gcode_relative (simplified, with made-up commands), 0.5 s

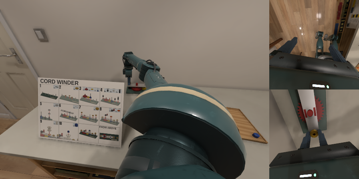R 402 -714 74, 1 1 -100, -42 91 1, 26. L 306 294 339, 0 0 -100, 0 -100 0, 110. Base. Head -66 34. Camera 66 -81 493, 34 -75 -56, -91 -41 0

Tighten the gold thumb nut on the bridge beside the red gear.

T1 G91 G1 X0.1 Y-0.4 Z-1.1 A0.2 B0.8 C-47.8 S36.4
